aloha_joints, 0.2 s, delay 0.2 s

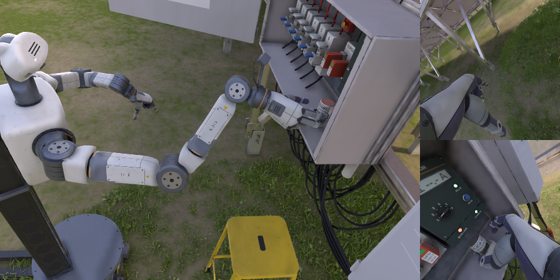R joints 84 38 -15 68 -8 -79 104, 694 -595 1338, 95 -19 -26, -20 -98 0, 62, tips 15 8 124, 23 86 125, 6 86 125, -10 40 66, -21 39 60. L joints 59 42 -60 126 39 -97 67, 499 133 901, 0 0 -100, -100 0 0, 72, tips 15 12 123, 15 -106 124, 6 -44 75, -10 -40 66, -22 -39 59. Torso joints 624. Base. Camera 53 -953 1796, 46 58 -67, 82 -56 8
[1.024, 0.725, -1.049, 2.201, 0.684, -1.699, 1.175, 0.75, 0.015, 0.012, 0.123, 0.015, -0.106, 0.124, 0.006, -0.044, 0.075, -0.010, -0.040, 0.066, -0.022, -0.039, 0.059, 1.460, 0.666, -0.270, 1.191, -0.139, -1.374, 1.817, 0.65, 0.015, 0.008, 0.124, 0.023, 0.086, 0.125, 0.006, 0.086, 0.125, -0.010, 0.040, 0.066, -0.021, 0.039, 0.060, 0.624, 0.000, 0.000, 0.000]

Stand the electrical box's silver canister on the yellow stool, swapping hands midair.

[1.024, 0.725, -1.049, 2.201, 0.685, -1.699, 1.175, 0.75, 0.015, 0.012, 0.123, 0.016, -0.106, 0.124, 0.006, -0.044, 0.074, -0.010, -0.040, 0.067, -0.021, -0.039, 0.060, 1.540, 0.602, -0.302, 0.978, -0.194, -1.242, 1.848, 0.54, 0.015, 0.013, 0.124, 0.023, 0.081, 0.125, 0.007, 0.082, 0.125, -0.010, 0.041, 0.066, -0.021, 0.039, 0.059, 0.624, 0.000, 0.000, 0.000]
